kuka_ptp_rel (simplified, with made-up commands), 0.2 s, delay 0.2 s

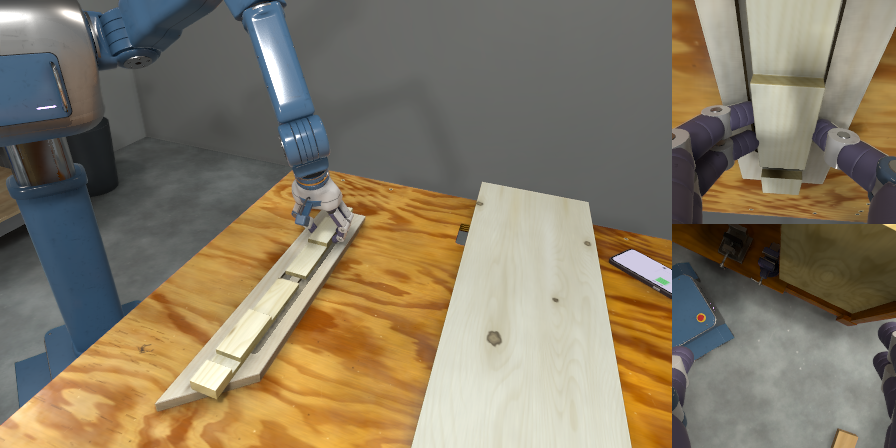R joints 171 60 102 -44 -58 31, 515 -397 211, 24 33 -92, 88 -47 6, 126, tips 0 -75 146, 12 74 147, -12 74 147. L joints 127 23 89 -47 -50 52, 523 438 39, -17 31 -93, -83 -56 -3, 35, tips 0 27 146, 12 -25 147, -12 -25 147. Torso joints 765. Camera 1152 16 532, -69 49 -53, 56 83 4

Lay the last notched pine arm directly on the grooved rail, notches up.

L: PTP_REL {A1 0.12, A2 0.00, A3 0.02, A4 0.02, A5 -0.10, A6 -0.05}
L: GRIP(37.3)
L: SET_thumb({thumb_x 0.0, thumb_y 16.3, thumb_z 4.3})
L: SET_index({index_x 0.0, index_y -12.9, index_z 2.8})
L: SET_middle({middle_x 0.0, middle_y -14.6, middle_z 3.6})
